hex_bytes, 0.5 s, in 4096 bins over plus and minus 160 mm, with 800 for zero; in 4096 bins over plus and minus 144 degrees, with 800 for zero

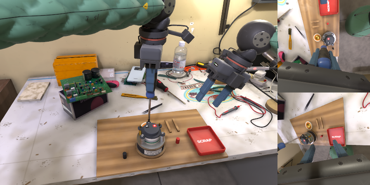R 217 338 465, -42 91 -7, 89 42 16, 60. L 35 271 449, 0 100 0, -16 0 -99, 29. Camera 1261, 0 56 83, 100 -1 0

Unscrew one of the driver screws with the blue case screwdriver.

8048028038008008007548057FC7FE80080049EFFF
